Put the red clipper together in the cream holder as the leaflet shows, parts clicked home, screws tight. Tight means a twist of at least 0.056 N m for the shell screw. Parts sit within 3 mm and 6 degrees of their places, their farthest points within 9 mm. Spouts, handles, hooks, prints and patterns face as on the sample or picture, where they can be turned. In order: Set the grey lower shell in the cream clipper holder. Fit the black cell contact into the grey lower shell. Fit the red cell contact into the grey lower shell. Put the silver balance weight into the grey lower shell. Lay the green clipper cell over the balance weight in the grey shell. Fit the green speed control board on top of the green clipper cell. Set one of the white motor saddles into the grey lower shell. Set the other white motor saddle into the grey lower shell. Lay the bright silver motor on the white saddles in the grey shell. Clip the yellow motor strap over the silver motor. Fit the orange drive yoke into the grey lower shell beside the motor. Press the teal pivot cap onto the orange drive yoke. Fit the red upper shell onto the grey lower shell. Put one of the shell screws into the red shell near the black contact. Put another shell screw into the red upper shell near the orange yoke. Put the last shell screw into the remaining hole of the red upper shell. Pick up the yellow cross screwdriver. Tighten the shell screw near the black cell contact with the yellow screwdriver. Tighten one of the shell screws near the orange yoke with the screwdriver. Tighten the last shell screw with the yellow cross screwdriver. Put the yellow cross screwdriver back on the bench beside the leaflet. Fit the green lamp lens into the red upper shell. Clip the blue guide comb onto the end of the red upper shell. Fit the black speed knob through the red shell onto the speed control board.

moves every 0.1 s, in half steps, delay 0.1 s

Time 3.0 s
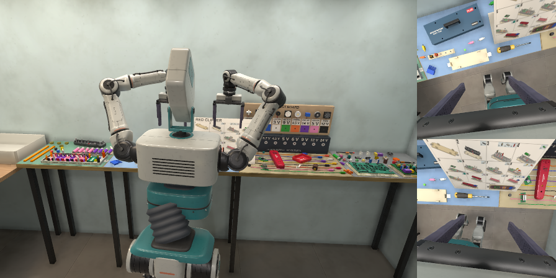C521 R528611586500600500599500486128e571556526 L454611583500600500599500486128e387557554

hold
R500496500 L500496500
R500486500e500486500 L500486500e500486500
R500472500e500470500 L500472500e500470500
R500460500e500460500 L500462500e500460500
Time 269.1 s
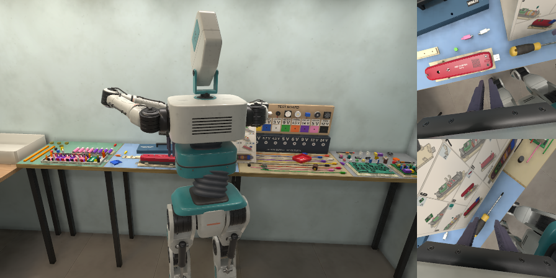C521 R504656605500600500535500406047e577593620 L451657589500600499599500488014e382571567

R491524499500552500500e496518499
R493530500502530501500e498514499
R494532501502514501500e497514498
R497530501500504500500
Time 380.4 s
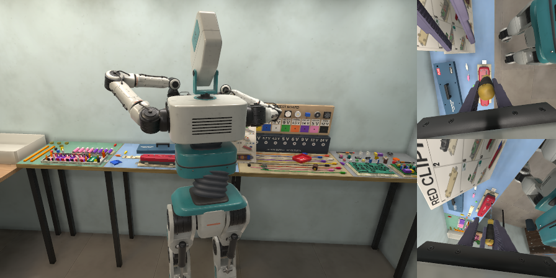C521 R481617614434573484524500403044e594597613 L454624601500600500510500400035e389550565

L502500497500418500500
L502500497500418500500
L502500497500418500500e510478492
L504498498500418500500
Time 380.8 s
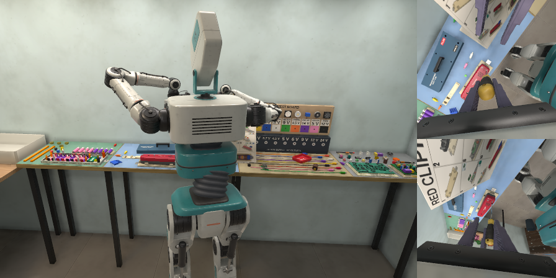C521 R481617614434573484524500403044e594597613 L455624600500600500572500431035e390546563

L504498498500418500500
L503500499500418500500e513476492
L503500499500418500500
L506498499500418500500
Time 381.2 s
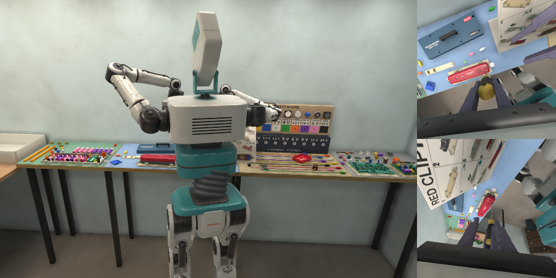C521 R481617614434573484524500403044e594597613 L455624600500600500599500487035e393541561

L506498499500418500500e516476494
L504498501500420500500
L503500502500420500500e518474491
L503500502500418500500
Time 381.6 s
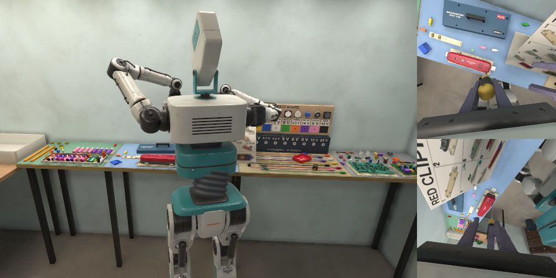C521 R481617614434573484524500403044e594597613 L456624600500600499588501547035e396536560

L503498502500418500500
L502498504502418501500e522474488
L502500504502418501500
L501500503500424500500
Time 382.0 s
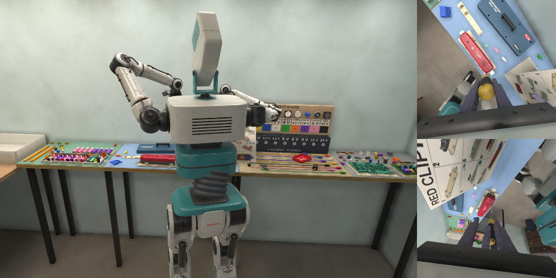C521 R481617614434573484524500403044e594597613 L457624600499600500543501590035e401530558

L501504503500454500500e515484496
L500510500
L501512498500498500500
L500510500500504500500
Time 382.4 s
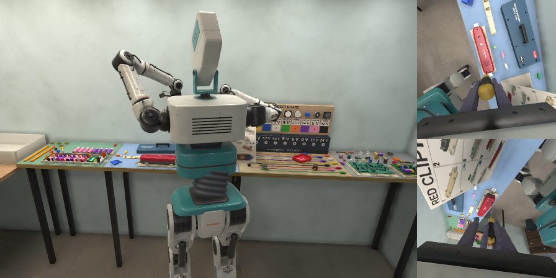C521 R481617614434573484524500403044e594597613 L457625601500600500516500599035e405527557

L498510499500534500500
L498510496501564498500
L496510495501576498500e476526508
L497510498498580499500e479524510
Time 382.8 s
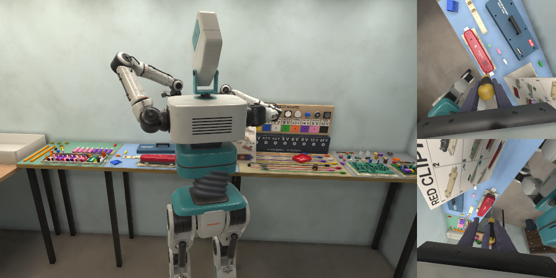C521 R481617614434573484524500403044e594597613 L457626600499600500545500589035e402529558

L496510499498580499500e478528512
L496510499500580500500e478528512
L494510498500580500500e479528510
L496510499500580500500e480528508
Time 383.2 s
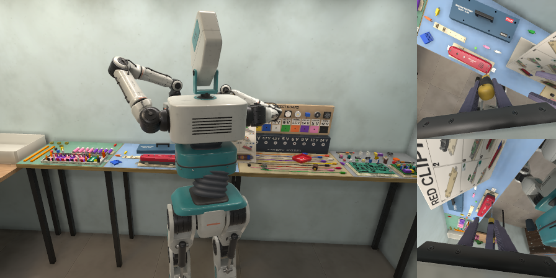C521 R481617614434573484524500403044e594597613 L457626600499600500584501554035e398534560

L496510499500580500500e483526508
L494510501500580500500e483526508
L494510501500580500500e483526508
L494510501500580500500e483526508
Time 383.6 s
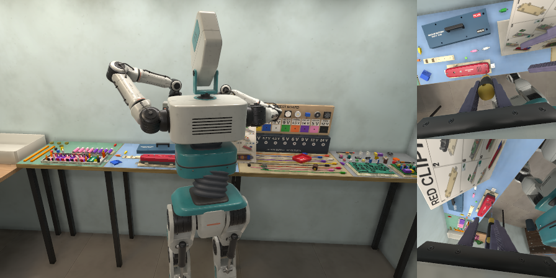C521 R481617614434573484524500403044e594597613 L456626600499600500600501490035e394539562

L493510503500580500500e486524507
L495510504500578500500e488524507
L495510504500578500500e488524507
L495510504500580500500e488522507
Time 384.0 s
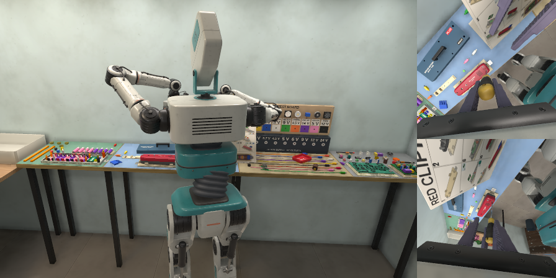C521 R481617614434573484524500403044e594597613 L455626600499600500582500442035e392544563

L495510504500580500500e490522508
L497510505500580500500e492524509
L497510505500580500500e493522507
L498510506500580500500e493520507
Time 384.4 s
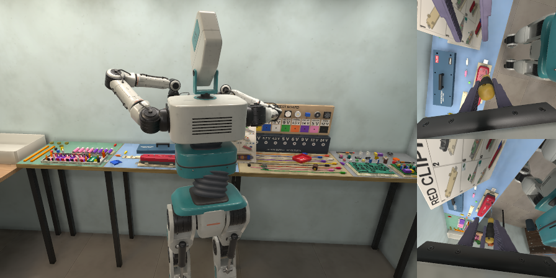C521 R481617614434573484524500403044e594597613 L455626600500600500535500406035e390548564

L499510504500580500500e494520508
L499510504500580500500e494520508
L499510504501578498500e494522506
L499510504501578498500e494522506
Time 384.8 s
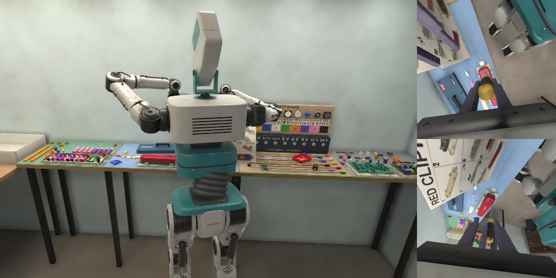C521 R481617614434573484524500403044e594597613 L455626601499600499476499403035e389552566

L502510504500580500500e497518508
L502510504500580500500e497518508
L502510504501580498500e496520507
L501510503501580498500e497518505
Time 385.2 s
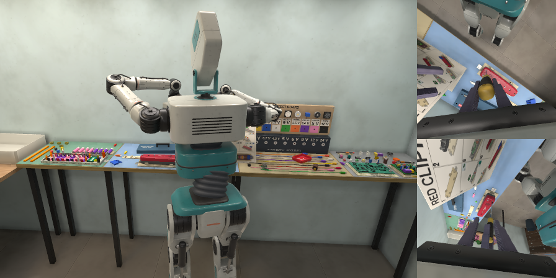C521 R481617614434573484524500403044e594597613 L455626602499600500421499438035e389555568

L503510502501580498500
L503510502500580500500
L503510502500580500500
L502510501501574498500e498514503
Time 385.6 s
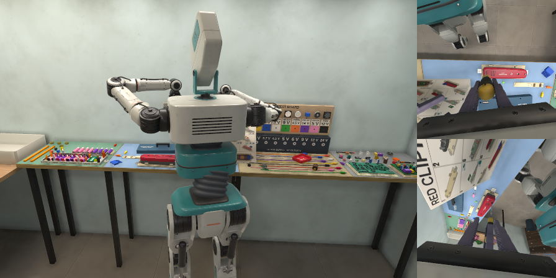C521 R481617614434573484524500403044e594597613 L456626602499600500400499493035e389558569

L500510500501546498500
hold
hold
L499500502500496500500
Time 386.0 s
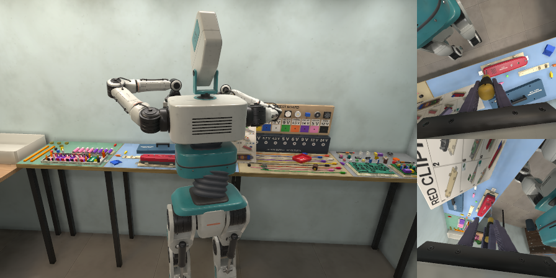C521 R481617614434573484524500403044e594597613 L456626602499600500402500520035e389559570

L499490502500486500500
L497488501500458500500
L497494501500432500500
L496498499500420500500e498484492
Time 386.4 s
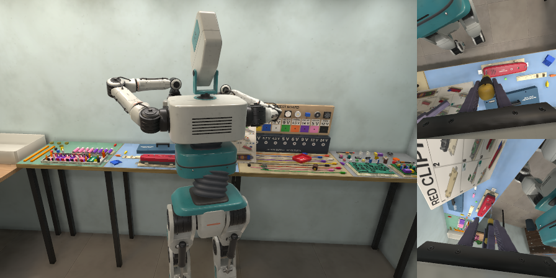C521 R481617614434573484524500403044e594597613 L456624602500600500400500497035e389559569

L496498499502418501500
L497498498502418501500
L497500498500418500500e501482491
L497500498500418500500
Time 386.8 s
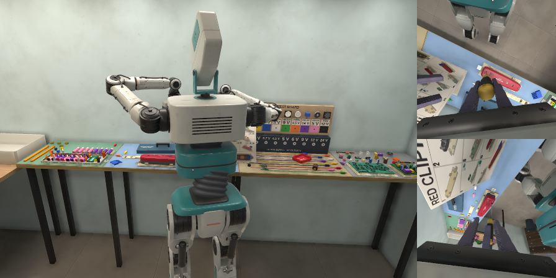C521 R481617614434573484524500403044e594597613 L455624602500600500421500439035e389556568

L497498498500418500500
L498500496500420500500e501482491
L498500496500420500500
L501500496500418500500
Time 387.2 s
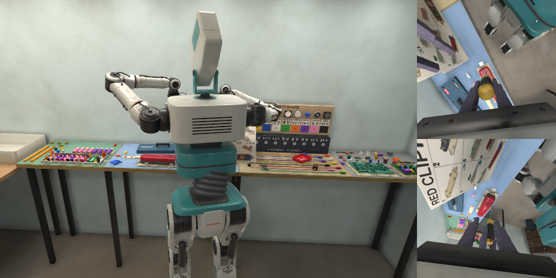C521 R481617614434573484524500403044e594597613 L454625602500600500471500404035e389552566

L501498496500418500500e506480492
L501498496500418500500
L501498496500418500500
L501500496500418500500e508478491
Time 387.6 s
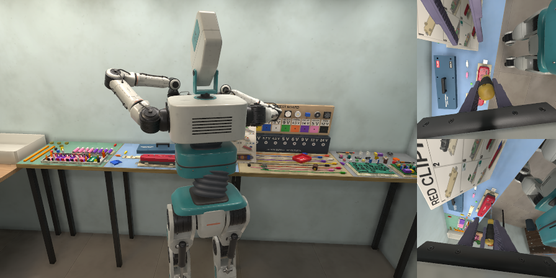C521 R481617614434573484524500403044e594597613 L454624601500600500533500406035e390548564

L502500497500418500500
L504498498500418500500
L504498498500420500500e512478493
L504500498500420500500
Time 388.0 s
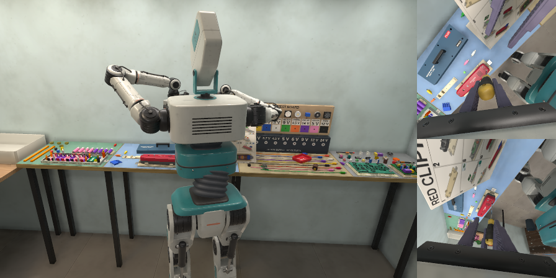C521 R481617614434573484524500403044e594597613 L455624600500600500582500443035e391544562

L504500498500418500500
L504500498500418500500e516474491
L504498501500418500500
L504498501500418500500
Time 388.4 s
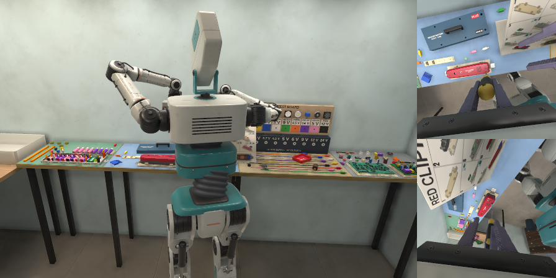C521 R481617614434573484524500403044e594597613 L456625600500600500600500502035e394538561

L504500501500418500500e518474491
L503500502500418500500
L503498502502418501500
L503498502502418501500e522474488
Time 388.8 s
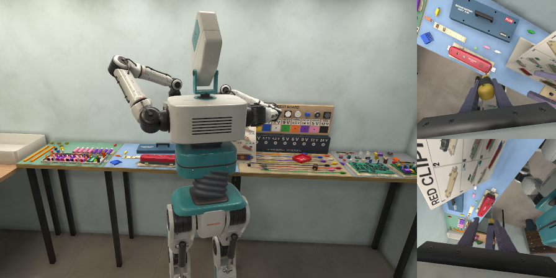C521 R481617614434573484524500403044e594597613 L457625600500600499579501561035e398533559

L503498502500420500500
L502498504500420500500e512488496
L499500504500424500500
L499506502500452500500
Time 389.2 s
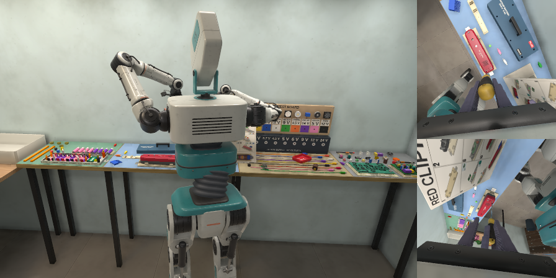C521 R481617614434573484524500403044e594597613 L457624601500600500530501596035e403529558

L500510500
L501512498
L500510500500506500500
L499510497500534500500
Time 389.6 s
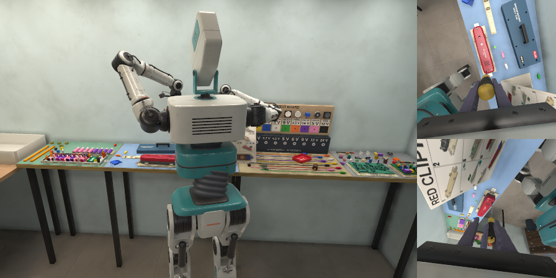C521 R481617614434573484524500403044e594597613 L457626601499600500516500599035e404528558

L498510496500564500500
L497510498501576498500
L497510498498578499500
L497510498498580499500e479526510
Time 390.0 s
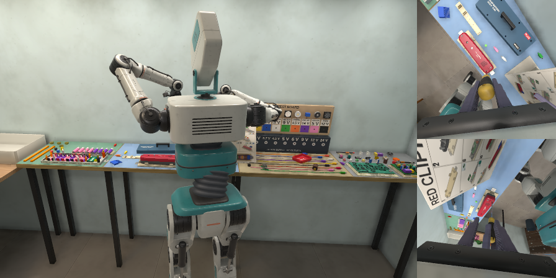C521 R481617614434573484524500403044e594597613 L457626600499600500558500581035e400532559

L495510497500580500500e481524507
L494510498500580500500e480526508
L494510501498580499500e482526509
L494510501498580499500e483526508
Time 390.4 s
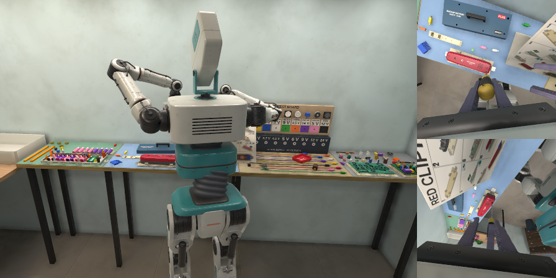C521 R481617614434573484524500403044e594597613 L456626600499600500594501534035e396537561

L496510499500580500500e483526508
L496510499500580500500e483526508
L494510501500580500500e486524507
L493510503500578500500e487524506
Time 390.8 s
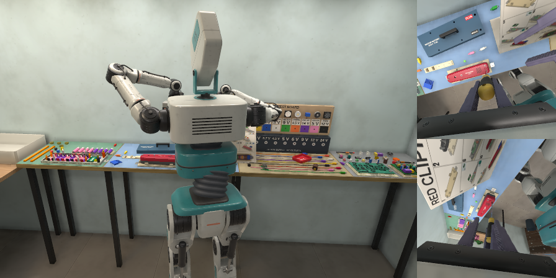C521 R481617614434573484524500403044e594597613 L456626600499600500597501476035e393542562

L495510504500580500500e488524507
L495510504500580500500e490524508
L495510504500580500500e490522508
L495510504500580500500e490522508
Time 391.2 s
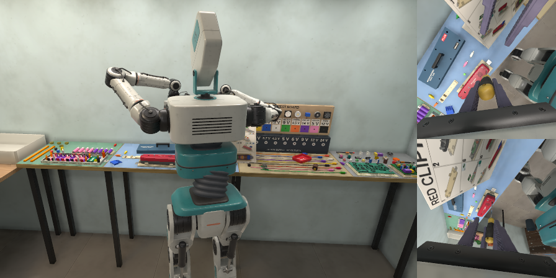C521 R481617614434573484524500403044e594597613 L455626600500600500567500426035e391546564

L497510505500578500500e493522507
L498510503500578500500e494518506
L499510504500580500500
L499510504500580500500
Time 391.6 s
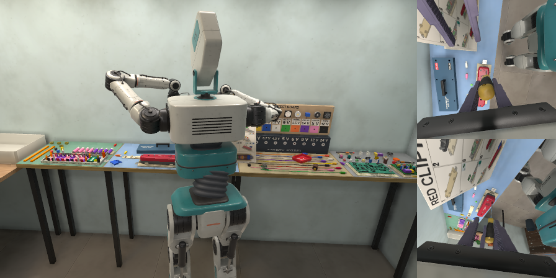C521 R481617614434573484524500403044e594597613 L454626601500600500514500401035e389550565

L499510504501580498500
L499510504501580498500e495516504
L499510504500580500500
L502510504500580500500
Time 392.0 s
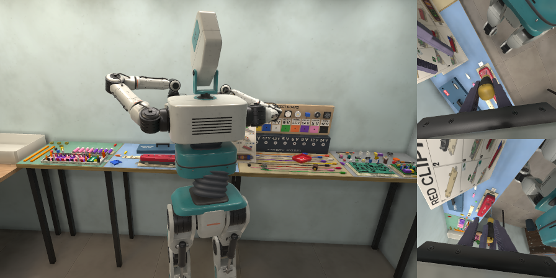C521 R481617614434573484524500403044e594597613 L455626602500600499456499410035e389553567

L502510504501580498500
L502510504501580498500e497516505
L502510504501578498500e499512504
L503510502500578500500
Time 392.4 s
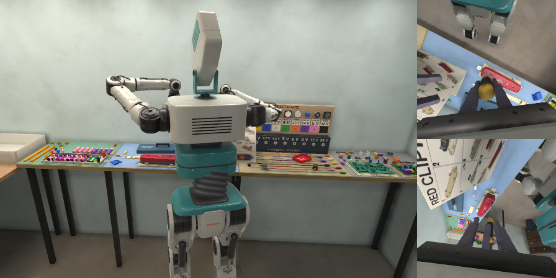C521 R481617614434573484524500403044e594597613 L455626602500600499417499445035e389557568

L503510502500580500500
L502510501501580498500
L502510501501574498500e496514502
L502510501501548498500
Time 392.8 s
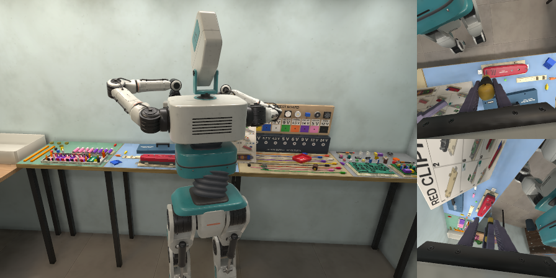C521 R481617614434573484524500403044e594597613 L456626602500600500400500507035e389560570

hold
hold
hold
L500498500500496500500
L500490500500484500500
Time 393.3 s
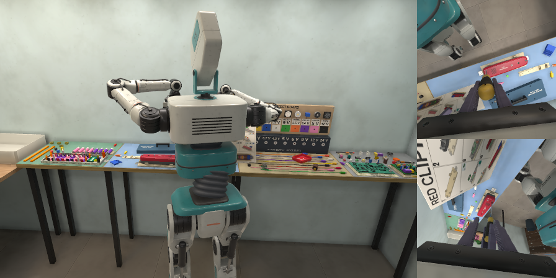C521 R481617614434573484524500403044e594597613 L456626602500600500402500521035e389560570

L497488501500458500500
L496494499502432501500
L496498499502420501500e498482492
L497500501500418500500
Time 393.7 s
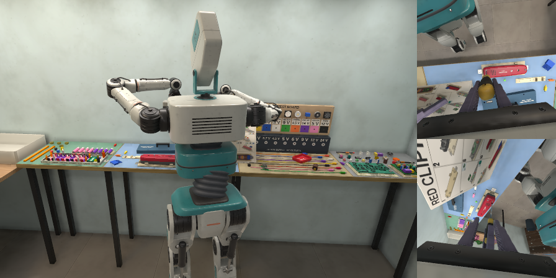C521 R481617614434573484524500403044e594597613 L456625602499600500401499490035e388559569

L497498501500418500500
L497500498500418500500e499482490
L498500496500420500500
L498498496500420500500
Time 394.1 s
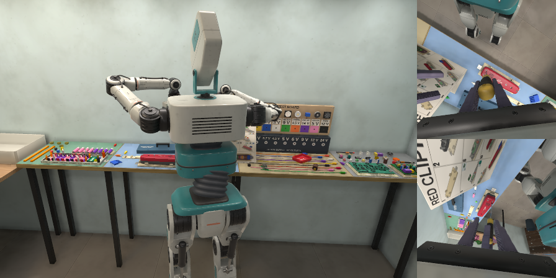C521 R481617614434573484524500403044e594597613 L455625602500600500426500433035e388555568

L498498496500418500500e501482491
L498500496500424500500
L498506499500454500500
L498512499500484500500
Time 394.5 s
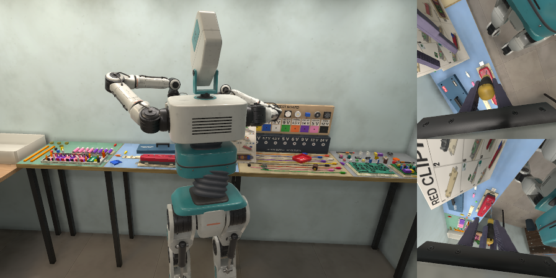C521 R481617614434573484524500403044e594597613 L454625601500600500477500403035e389552566

L500512500
L500510500502506501500
L501510503500534500500
L499510504500564500500e498514506
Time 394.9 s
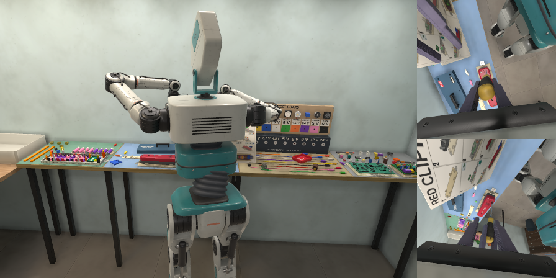C521 R481617614434573484524500403044e594597613 L454626601500600500484500401035e389552566

L501510506500580500500e498514506
L502510504500582500500e497520508
L502510504500582500500e497518508
L503510502501578498500e497516505
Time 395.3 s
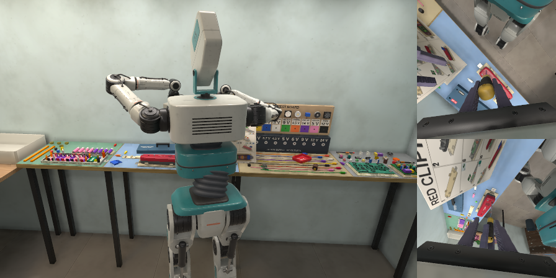C521 R481617614434573484524500403044e594597613 L455626602499600499435499424035e389555568

L502510501501550498500
L500510500500520500500
hold
hold
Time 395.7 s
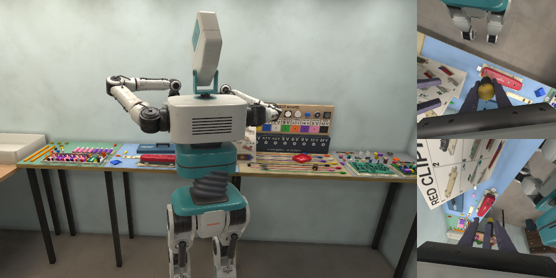C521 R481617614434573484524500403044e594597613 L455626602500600499412499452035e389557568

R492502502 L500504500500496500500
R482506502 L500500500500490500500
R467510502 L500492500500490500500
R458512501 L500484500500494500500
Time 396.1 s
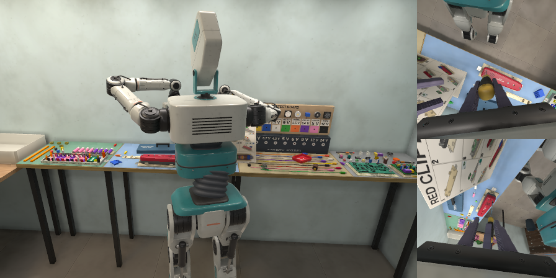C521 R479618614434573483524500403044e592597614 L455626602499600499414499449035e389557568

R467512499 L502474501
R480508501 L502468501498498499500
R490504501 L503472502497484491500
L504480508492466480500
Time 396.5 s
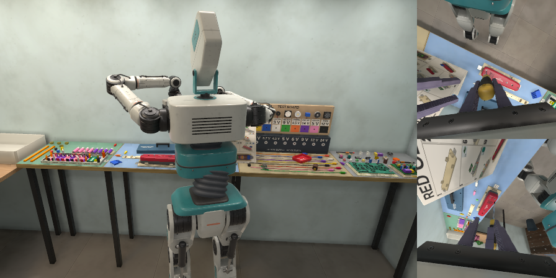C521 R472620614434573483524500403044e586598616 L455622602500600499416499446035e389555568

L506490509489452469500e466520472
L508498510487442462500e458526462
R500500500 L508502513485436461500e454534457
L509502516485436461500e455538456
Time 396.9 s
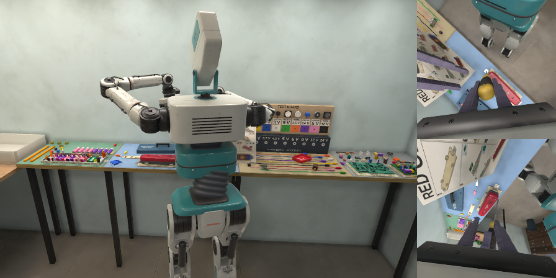C521 R472620614434573484524500403044e586598616 L457619604523597495441510420035e382559562

L509502516485436461500e457536450
L506502516485436461500
L506502516487440462500
L504504515487446465500
